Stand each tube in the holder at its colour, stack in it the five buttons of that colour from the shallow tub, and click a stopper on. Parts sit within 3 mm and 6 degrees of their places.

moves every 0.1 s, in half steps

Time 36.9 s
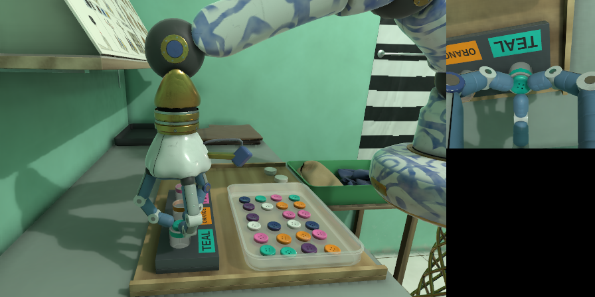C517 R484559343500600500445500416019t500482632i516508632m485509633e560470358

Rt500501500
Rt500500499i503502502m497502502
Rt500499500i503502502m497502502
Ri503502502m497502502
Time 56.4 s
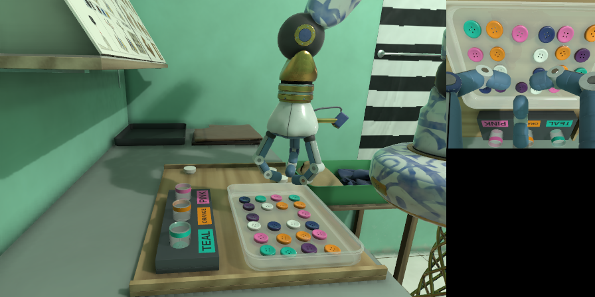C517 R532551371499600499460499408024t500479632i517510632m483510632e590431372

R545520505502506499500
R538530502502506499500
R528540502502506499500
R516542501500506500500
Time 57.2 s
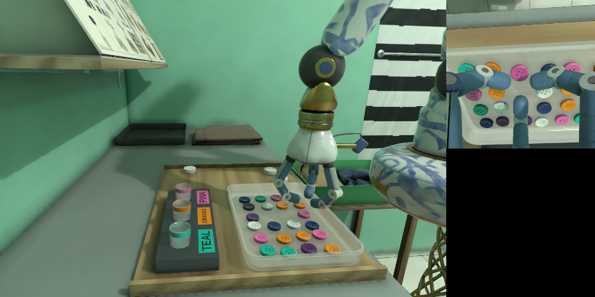C517 R541563372500600500454500411024t500479632i517510633m483510632e587433369

hold
hold
R501518502
R500536503
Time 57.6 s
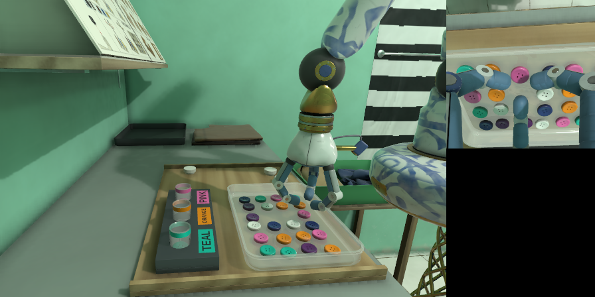C517 R541565372500600500455500411024t500479632i517510633m483510632e587434369

R498538501
R500530500
R503516500
hold
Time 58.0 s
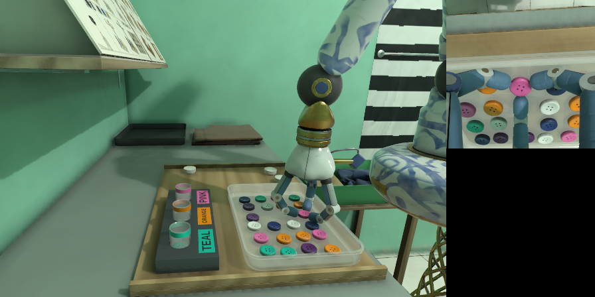C517 R541570372500600500455500411024t500480632i517510633m483510632e582437368

R500500500
hold
Rt500503500i498499500m502499500
Rt500505500i496497500m504497500
hold
Rt500499500i499500500m500499500
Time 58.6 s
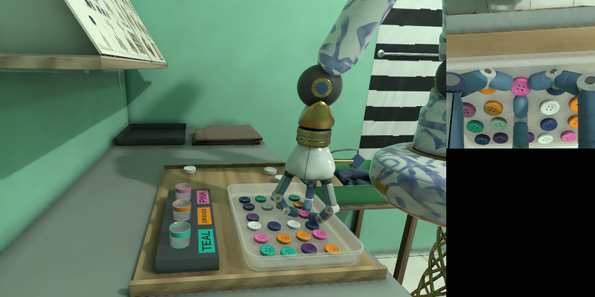C517 R541570372500600500454500411020t500482633i516509633m484509633e582437368

Rt500501498i497498497m503498497
Rt500503497i495498496m505498496
R500498500i496498497m505498497
R500490500t500503499i496498498
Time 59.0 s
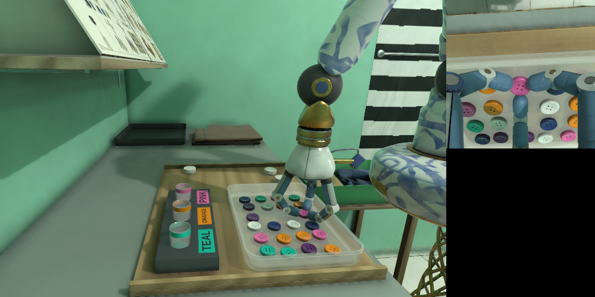C517 R541570372500600500454500411019t500482632i515509632m485509632e582437368

R500480500
R498458501500502500500
R492442503500504500500
R466438504500508500500
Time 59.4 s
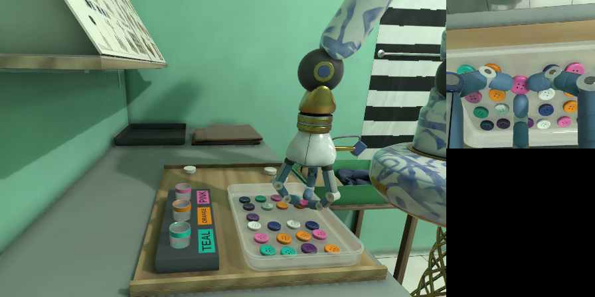C517 R540564373500600500454500411019t500482632i515509632m485509632e587433370

R437448508500510500500
R408468511500512500500e468524489
R390484514500512500500
R383494514500512500500
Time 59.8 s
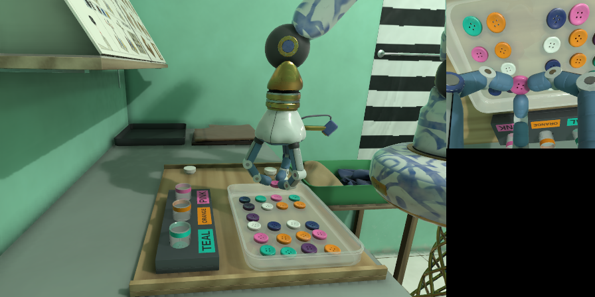C517 R523555374500600500446500416019t500482632i515509632m485509632e582437368

R381496515500514500500
R384496516501514502500
R386496515501514502500
R383496514500512503500e431574509
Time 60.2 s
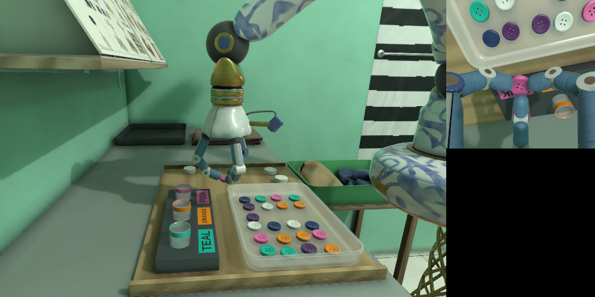C517 R498554377501600501438501421019t500482632i515509632m485509632e567450369

R390498514500512503500e434578514
R419510510500510503500
R450518506
R477516502
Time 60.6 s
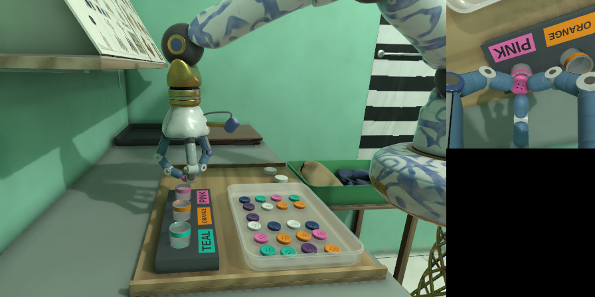C517 R481555380501600501433501425019t500482632i515509632m485509632e556464372

R491506501498502501500
Ri497497498m503497498
R500500500
hold
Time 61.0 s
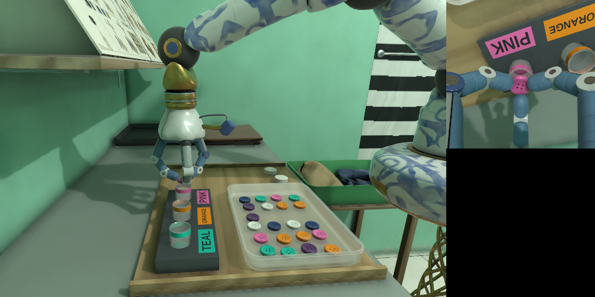C517 R480556380501600500433500426019t500482632i515509632m485509632e555465373

hold
R500508500
R500518500
hold
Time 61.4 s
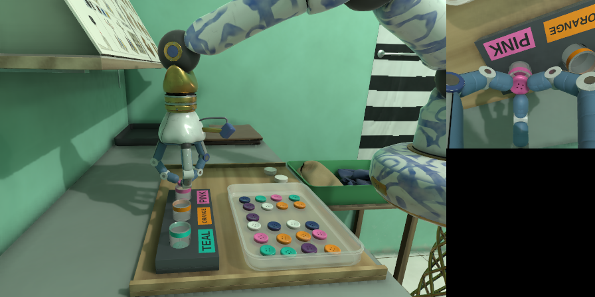C517 R480557379500600500433500426019t500482632i515508632m485509632e555466372

hold
hold
R500500500
Rt499500500i502501499m498501499
hold
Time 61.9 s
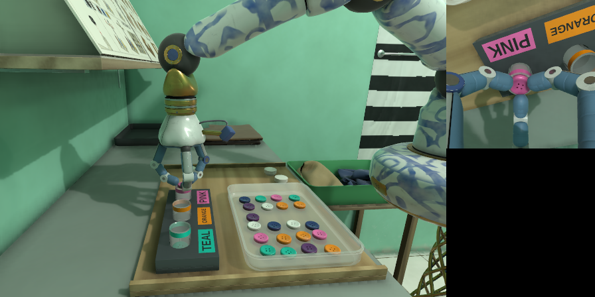C517 R480559379500600500433500426019t500482632i515508632m485509632e555466372

Ri503502502m497502502
Ri503502502m497502502
Ri503502502m497502502
Ri503502502m497502502
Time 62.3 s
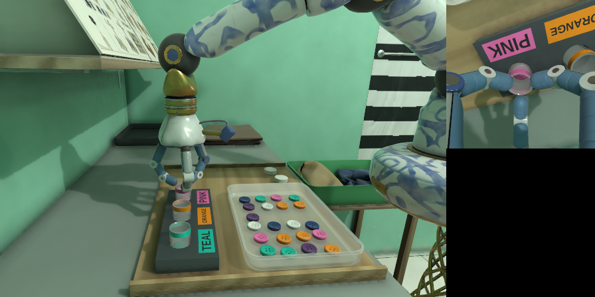C517 R480559379500600500433500426024t500482632i518510633m482511633e555466372

Ri503502502m497502502
Ri503502502m497502502
Ri503502502m496502502
Ri504502502
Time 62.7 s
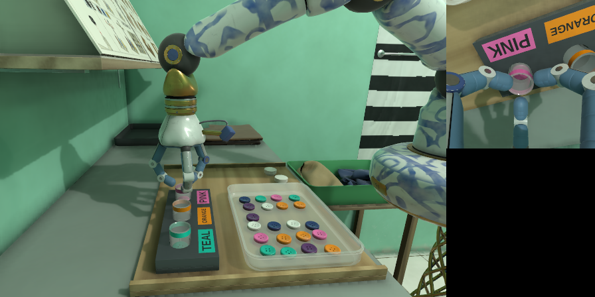C517 R480559379500600500433500426029t500482632i521512635m478513635e555466372

Rm496502502
Ri504502501m496502501
Ri503502501m497502501
R503498500t500498500i497498496m496502498
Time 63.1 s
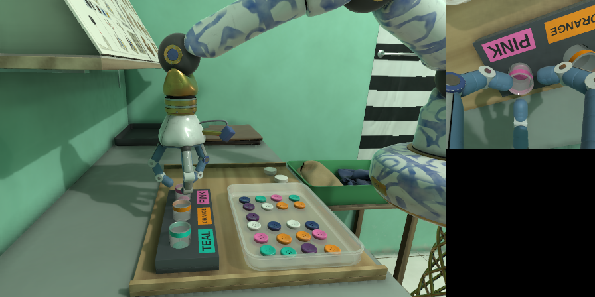C517 R480559379500600500433500426035t500482632i525515637m474515637e555466372

R513488501500502500500m502499496
R530480501500504500500i495497496m506497496
R564486501500510500500i495497498m507496497
R593496500500514500500m506497499
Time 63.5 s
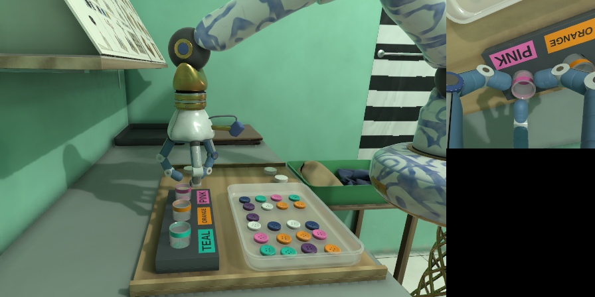C517 R486556380500600500430500428030t500480632i521512633m478513633e560459371

R609502502500516500500m505497499e564430477
R613504504500514500500t500500499i498499499m502499499e564438480
R614506503502514499500t500500501i499500500m501499500
R613506501500516497500t500500499i498499499m502499499
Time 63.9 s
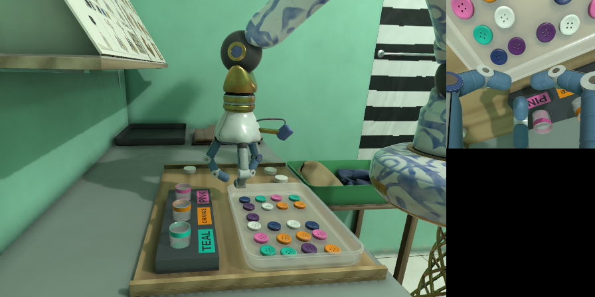C517 R509557380499600500423499436025t500480632i518510632m481511632e573445367

R612506502500516497500t500502499i496498498m504497498
R603510504500514497500t500500499i499500500m501500500
R573520503502510499500t500499501i501501501m500500501
R537528501502508499500i502501502
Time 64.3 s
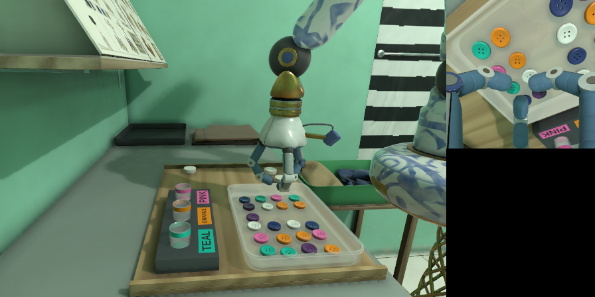C517 R530559381499600500417499444022t500480632i516510631m483510632e583436368

R512522499
R504510499
hold
hold
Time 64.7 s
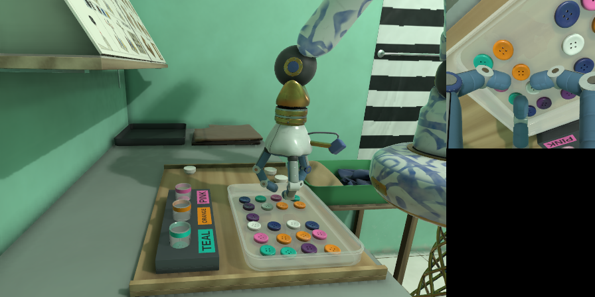C517 R531562381499600500416500446024t500480633i517510633m483510632e582437368

hold
R500518500
R500536500499500498500
R500540500
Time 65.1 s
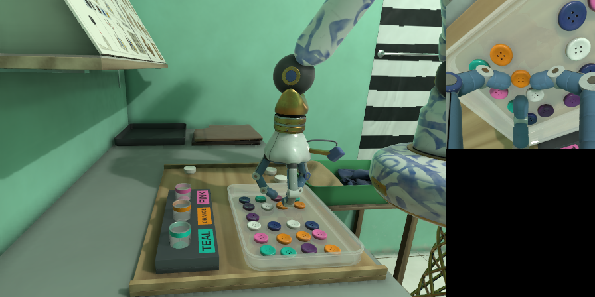C517 R531567381500600500416500446024t500479633i517510633m483510632e580439368

R500532500e479518495
R500516500e489512495
Re498504497
R500500500
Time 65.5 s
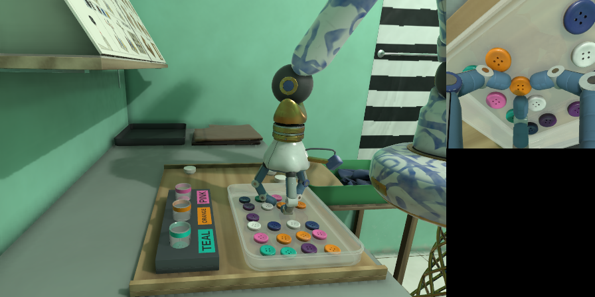C517 R531570381500600500416500446024t500479633i517510633m483510632e577442367

hold
Rt500503500i497498500m502499500
Rt500506500i496497500m504498500
Ri496497500
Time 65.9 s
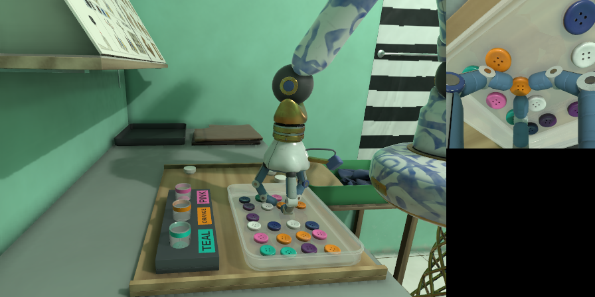C517 R531570381500600500416500446020t500482633i516509633m484510633e577442367

Rt500500499i499499499m501499499
Rt500501498i496498497m503497497
Rt500502497i495497496m504497496
R500498500
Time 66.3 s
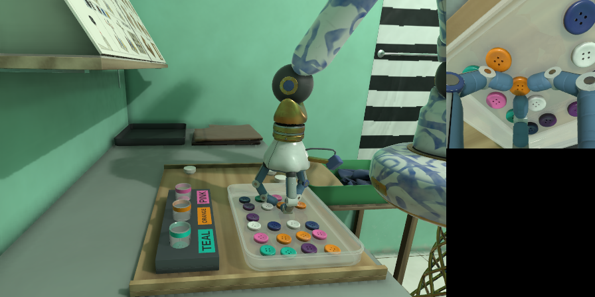C517 R531570381500600500416500446019t500482632i515508632m485509632e577442367

R500492500m504498498
R500482500i497498498
R500464500
R497448500
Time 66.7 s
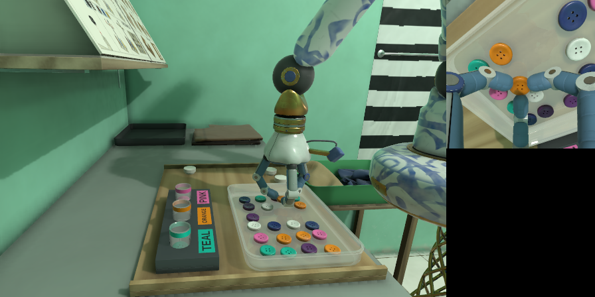C517 R531565381500600500416500446019t500482632i515508632m485509632e579440367

R480440492500498500500
R457442484
R428460475
R410482466e464540474
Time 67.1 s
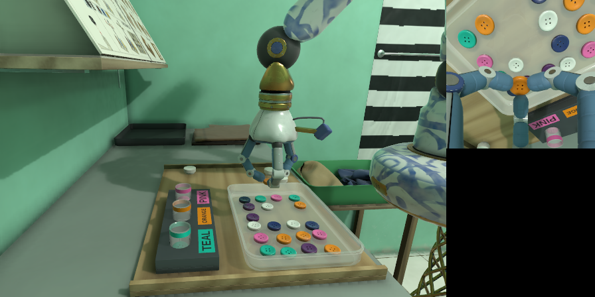C517 R521555377500600500416500445019t500482632i515508632m485509632e582438367

R400494463500498500500
R399496461
R400496463
R398496462
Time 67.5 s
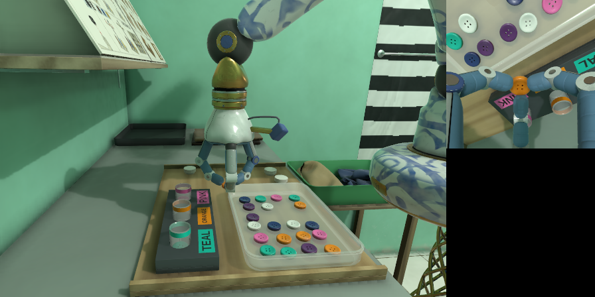C517 R502554370501600500417501444019t500482632i515508632m485509632e571450362

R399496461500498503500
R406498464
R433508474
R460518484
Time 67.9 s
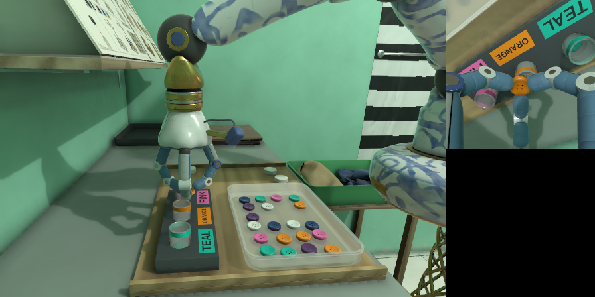C517 R484554362501600501417501444019t500482632i515508632m485509632e560464363

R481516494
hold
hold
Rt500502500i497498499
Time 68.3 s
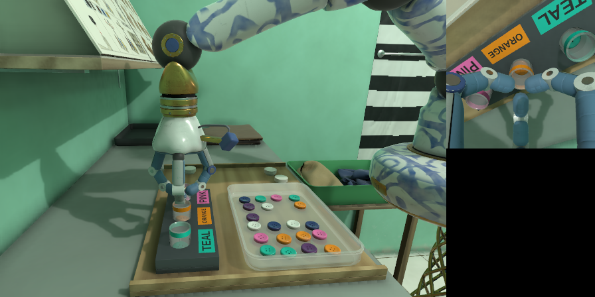C517 R482556361500600500417500444013t500484631i512507630m488507630e558467364

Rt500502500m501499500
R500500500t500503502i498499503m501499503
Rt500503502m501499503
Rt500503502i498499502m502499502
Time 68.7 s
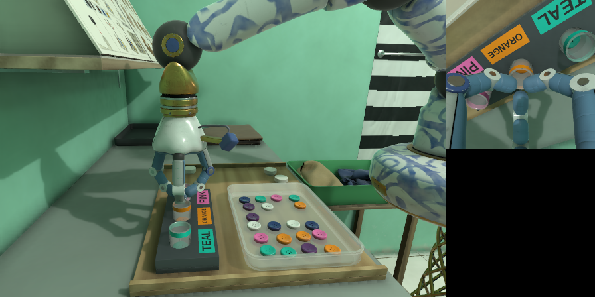C517 R482556361500600500417500444009t500487633i510506633m489506633e558467364

Rt500504500i496498500m504498500
Rt500505500i495497500m505497500
Rt500505500
R504498502t500496500i504503500m497502500
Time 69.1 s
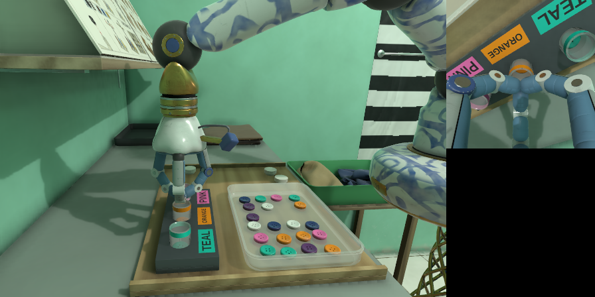C517 R482556361500600500417500444001t500492633i507504633m492504633e558467363

R521496512t500489500i510506499m491505499e515482490
R542494524502498499500t500488500i510506499m490506499
R571496538503498500500t500492500
R590502552504498499500
